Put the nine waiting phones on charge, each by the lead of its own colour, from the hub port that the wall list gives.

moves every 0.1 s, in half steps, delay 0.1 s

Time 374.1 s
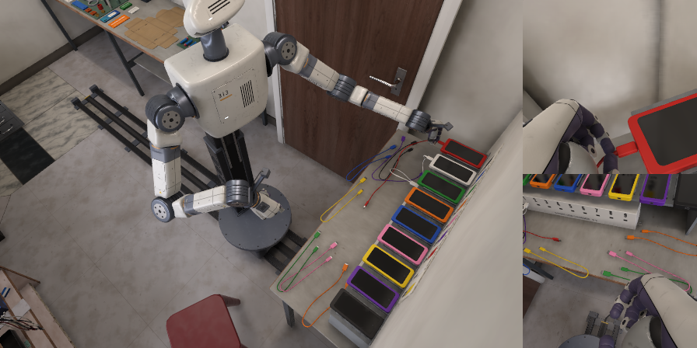C557 R484762395505574567568546443011t517529607i517566608m506543574r490540566l478539560e393755389 L659797474530593477439499421000t517462607i519449609m506456565r491459558l479461553e558743508

L504504498t504476482i506523480m500499498r499499499l500499499
L504502498t505473479i507525476l500499499
Lt505471476i507526473r499499499
Lt506470475i508527472r500498499l500499500
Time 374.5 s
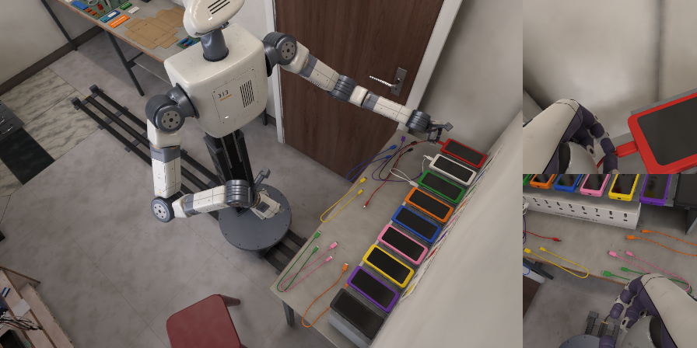C557 R484762395505574567568546443011t517529607i517566608m506543574r490540566l478539560e393755389 L659798474530593477439500421000t517462607i519449609m506455563r490458557l478459551e558743507

Ll500499500
hold
L504500498498500503500
L505498499495500504500
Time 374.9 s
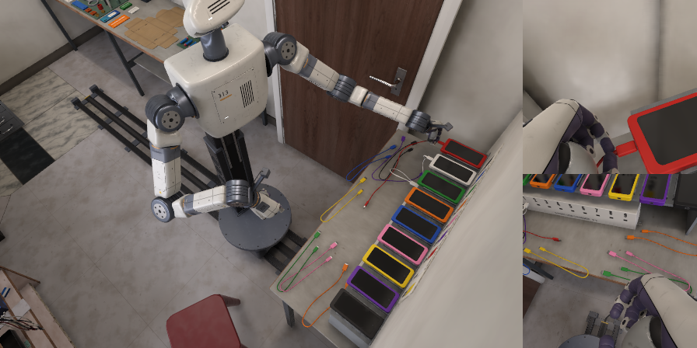C557 R484762395505574567568546443011t517529607i517566608m506543574r490540566l478539560e393755389 L659798474529593476439499421000t517461607i519448609m506455563r490457556l478458551e558743507

L506498497494500506500
L507498495495500504500
L508498493
L509498492
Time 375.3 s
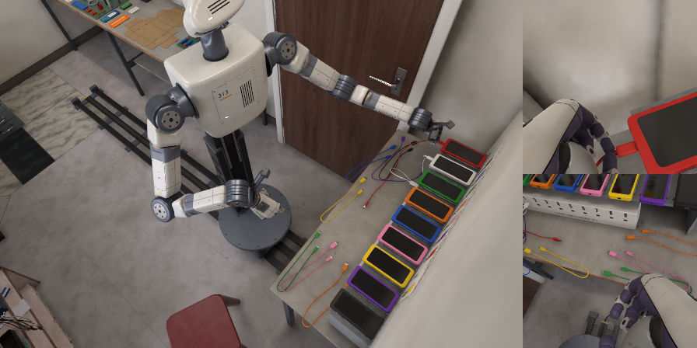C557 R484762395505574567568546443011t517529607i517566608m506543574r490540566l478539560e393755389 L659798474526593474439495421000t517461607i519448609m506455563r490457556l478458551e558742507

hold
hold
L508498491498498499500
L507498488498496499500
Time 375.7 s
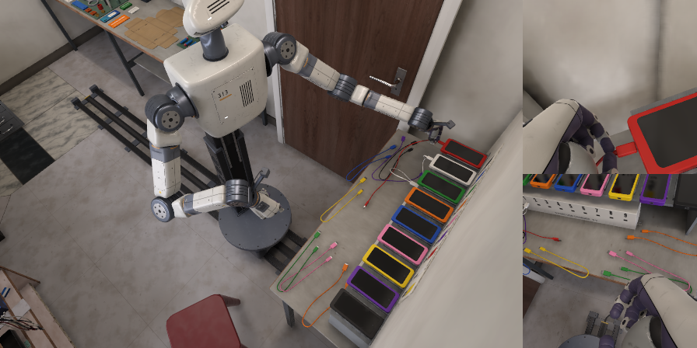C557 R484762395505574567568546443011t517529607i517566608m506543574r490540566l478539560e393755389 L659797474526593474439495421000t517461607i519448609m506455563r490457556l478458551e559742507

L505498487498494499500
L508498486
L510498487500498500500
L510498487
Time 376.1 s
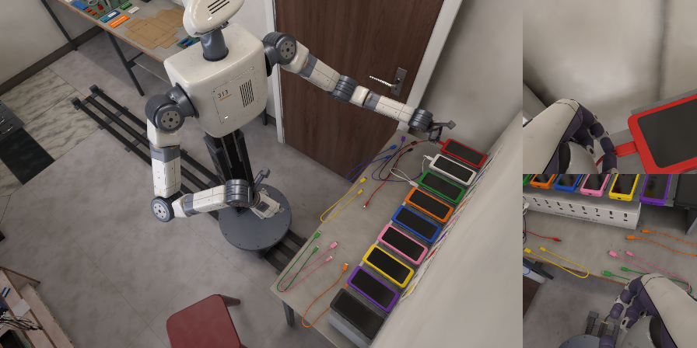C557 R484762395505574567568546443011t517529607i517566608m506543574r490540566l478539560e393755389 L659797474527593474442494419000t517461607i519448609m506455563r490457556l478458551e559742506

hold
hold
L506498494t506474477i507526475m500500501r500500501
L500498500500500500500t503487489i503513488m500500502r500501502l501502502
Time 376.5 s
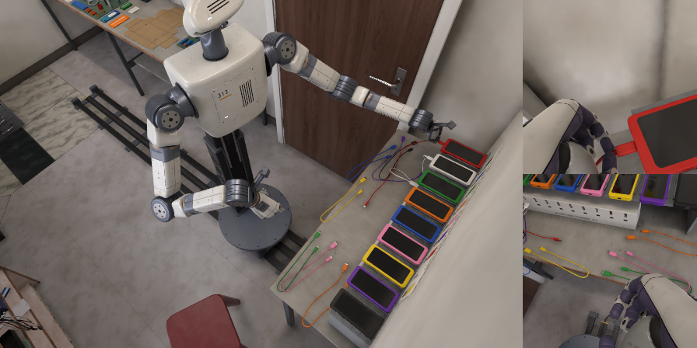C557 R484762396505574567568546443011t517529607i517566608m506543574r490540566l478539560e393755389 L659797474527593475442495419000t517460607i519447609m506455563r490457556l478458551e559742505

L499500502t501504498i499494497m500501506r500501505l500501504
Lt501511501i499487499m500501510r500502505l500502505
Lt501513502i498485500
Lt500509502i499490501m500500505r500500502l500500502
